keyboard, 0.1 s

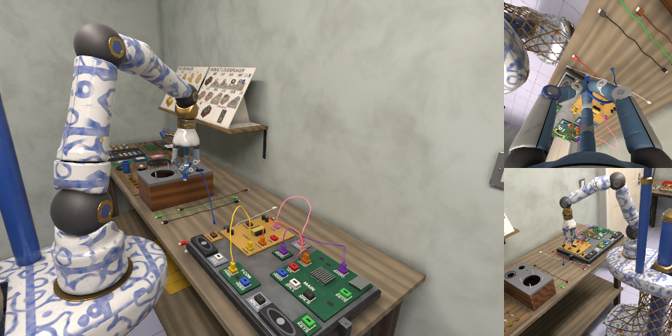R -218 334 922, -5 100 -3, 76 6 65, 0, tips 0 -9 145, 7 4 146, -6 2 145. Base. Camera 588, 1 33 95, 100 -2 0

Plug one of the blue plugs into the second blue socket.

> d4 r27 w2 e1
